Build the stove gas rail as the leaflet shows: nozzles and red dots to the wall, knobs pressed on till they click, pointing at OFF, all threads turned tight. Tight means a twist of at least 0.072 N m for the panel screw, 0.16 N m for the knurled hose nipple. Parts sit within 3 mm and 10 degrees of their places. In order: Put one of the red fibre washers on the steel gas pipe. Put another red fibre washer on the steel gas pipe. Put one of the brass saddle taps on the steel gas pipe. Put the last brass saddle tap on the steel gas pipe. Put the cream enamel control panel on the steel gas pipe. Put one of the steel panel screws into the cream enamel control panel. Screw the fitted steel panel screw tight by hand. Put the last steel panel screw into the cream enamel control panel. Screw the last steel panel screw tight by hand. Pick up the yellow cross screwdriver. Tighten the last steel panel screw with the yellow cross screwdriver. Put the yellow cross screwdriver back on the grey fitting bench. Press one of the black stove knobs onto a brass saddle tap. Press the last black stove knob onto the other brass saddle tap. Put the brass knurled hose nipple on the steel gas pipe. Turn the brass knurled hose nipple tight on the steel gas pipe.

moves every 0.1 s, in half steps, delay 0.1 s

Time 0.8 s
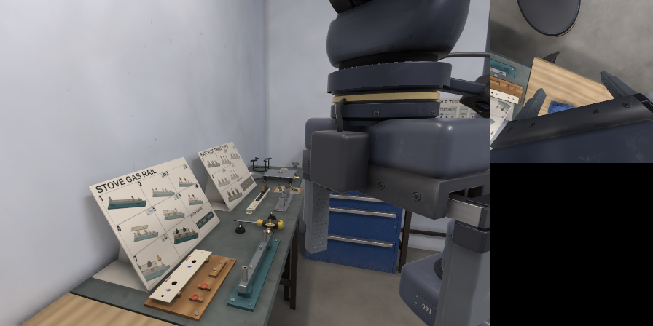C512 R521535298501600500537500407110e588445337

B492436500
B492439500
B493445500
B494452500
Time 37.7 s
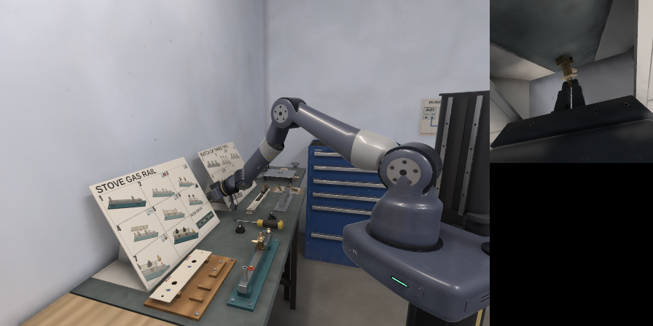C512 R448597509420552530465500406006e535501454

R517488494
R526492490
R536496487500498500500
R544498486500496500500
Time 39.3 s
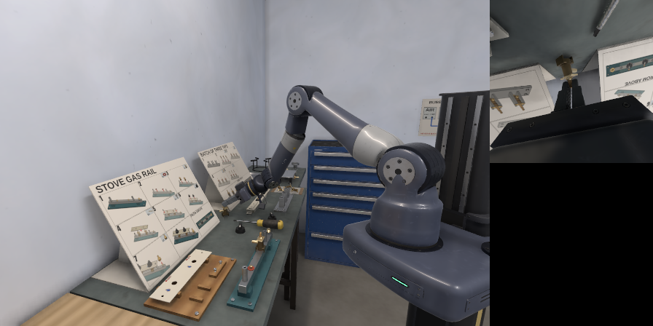C512 R474597500415552512485500401006e548492460

R501502497
hold
hold
R501502497500500500516
hold
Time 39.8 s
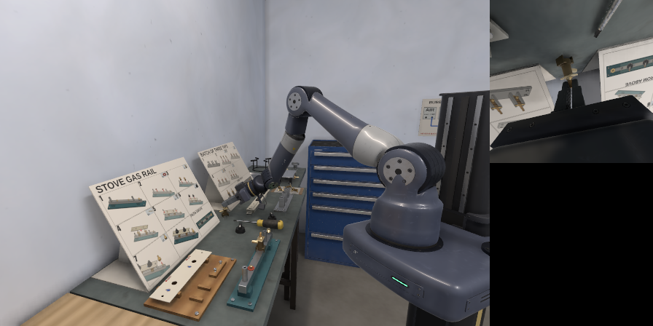C512 R474597500415551512485500401006e548492460

hold
hold
R500498500499498498500
R502498499500496494500
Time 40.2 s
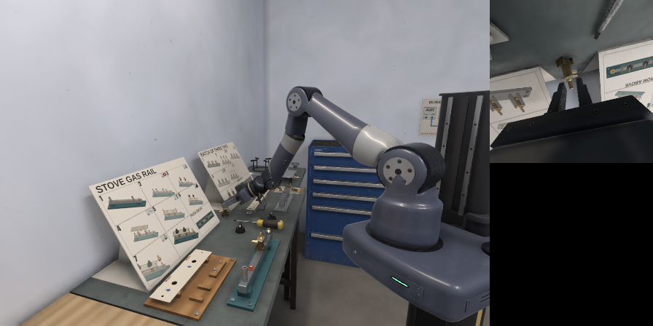C512 R474597500415551512485500401022e548492460

R502496499500492487500
R501494497499488479500
R501494497498486473522
R501492497498482471500
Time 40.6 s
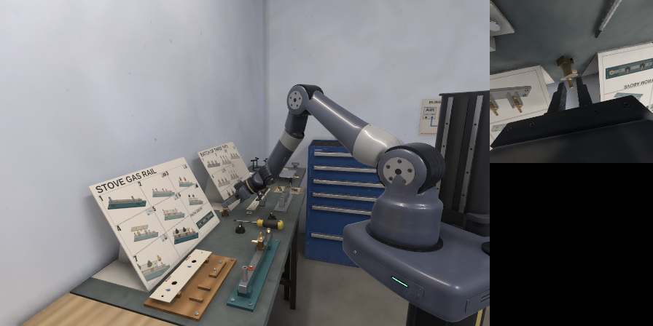C512 R474597500420560507491500400022e548490459

R502490499499482468500
R504490499502482465500
R504492499503482467500
R504492499503480467500
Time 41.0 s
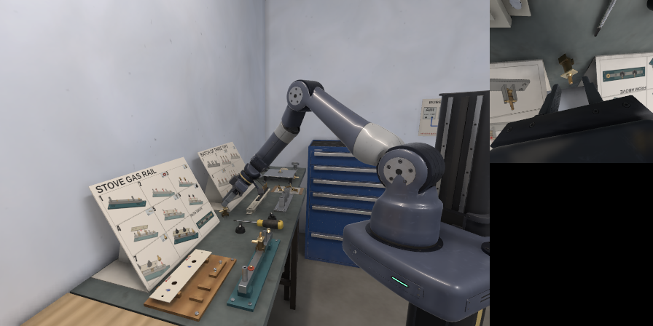C512 R474595500436577497505500400044e547488456

R504494499505480466500
R503494497506482466500
R503494497507482467500
R504496499509482467500
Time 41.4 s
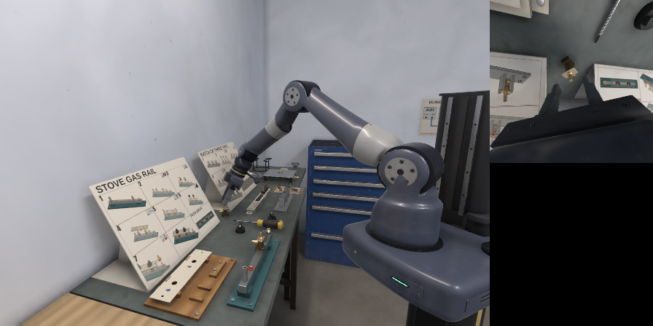C512 R475594500457590492519500402044e544489454

R504498499509482467500
R504498499510482469500
R504498499510482471500
R501500497511484472500
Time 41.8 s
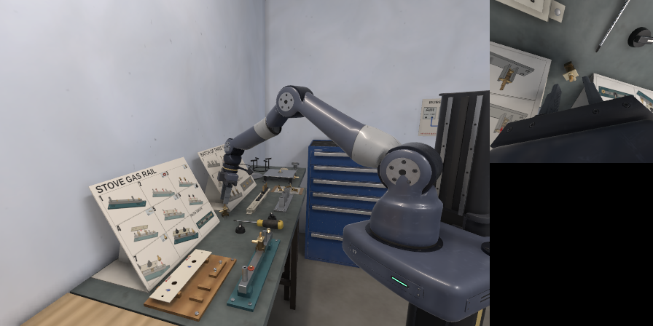C512 R475593500482598494533500406044e538493452

R501500497509488479500
R501498497508490486500
R502498499504494492500
hold
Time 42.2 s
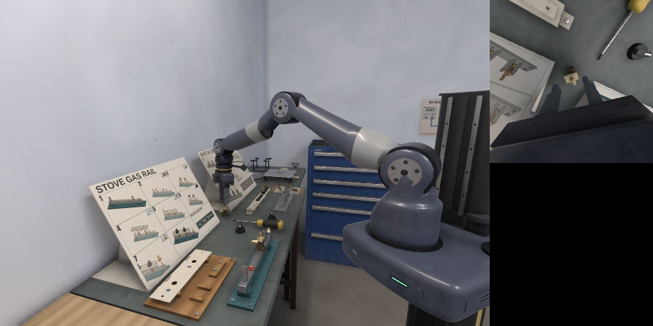C512 R475593500498600499542500409044e533497450

R502498499
hold
hold
hold
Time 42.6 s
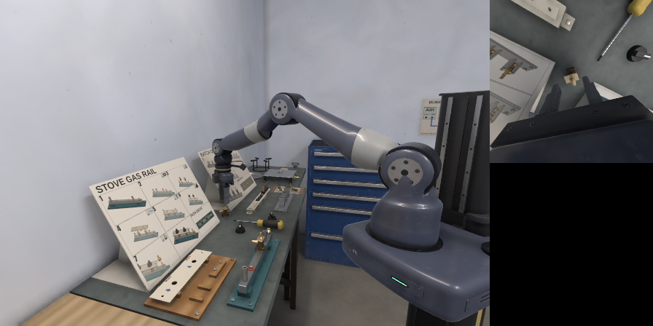C512 R475593500500600499543500410044e533498450

hold
R501498497
hold
R501498497
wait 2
R504506499500498500500
R504514499
R504524499502498499500
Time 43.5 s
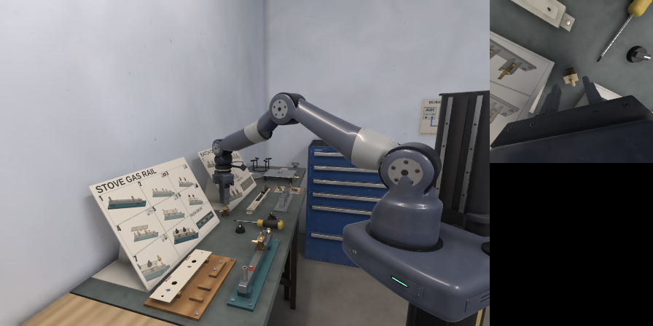C512 R476594500500600499544499410044e533498450

R504530499502496499500
R502528499
R502520499
R502508499
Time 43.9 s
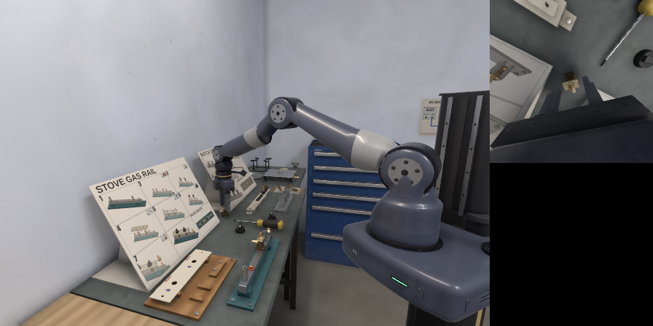C512 R476601500501600500545500411044e532501451

hold
hold
R501498497501500502492
hold
R502498499500500500492
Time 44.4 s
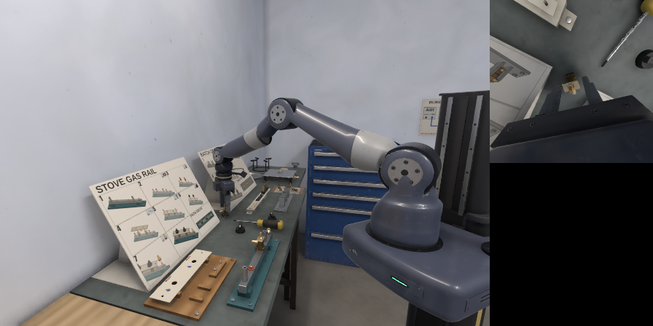C512 R476601500500600500545500411039e532501451

hold
R502498499500500500492
hold
hold
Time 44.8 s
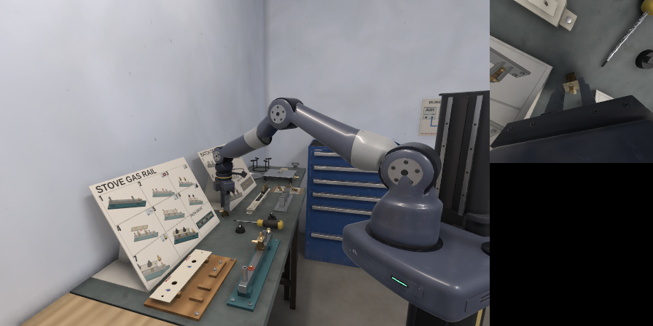C512 R476601500500600500545500411030e532501451

hold
R501498497500500500492
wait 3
R504486488500502500500
R507472474500506500500
R512450451500510500500
R517436432500514500500
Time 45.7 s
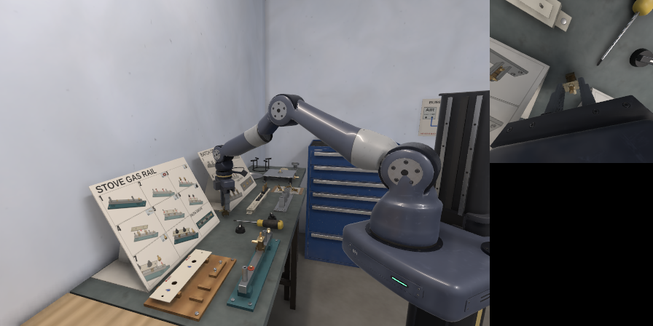C512 R477599497500600500543500410029e533497449

R521436413500518500500
R525452406498520501500
R526472403498520501500
R525488401497522499500
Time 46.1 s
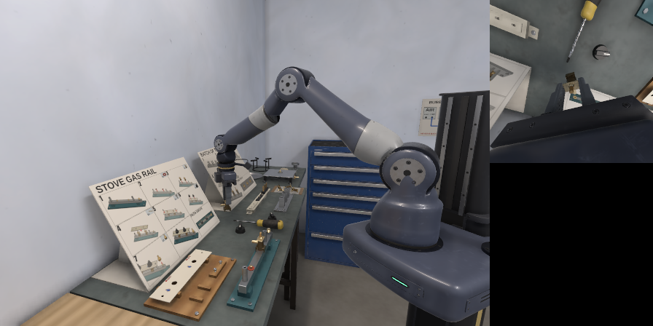C512 R481587480500600500532500405029e537479438

R523496402499520498500
R524498404500520500500
R524498404498520501500
R525498406498520501500
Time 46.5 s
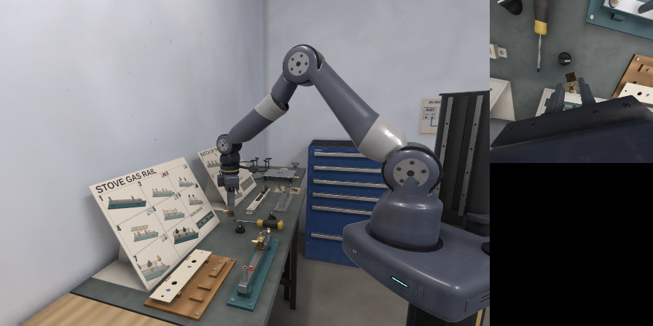C512 R486585458500600500516500401029e540469427

R524498404500520500500
R524498404500520500500
R524498404497520499500
R524498404497520499500
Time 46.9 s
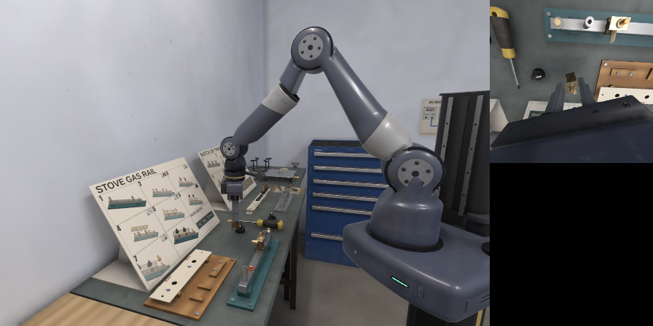C512 R491585437500600501500501400029e543463416

R524498404498520501500
R525500406498520501500
R525500406500520500500
R524498404500520500500
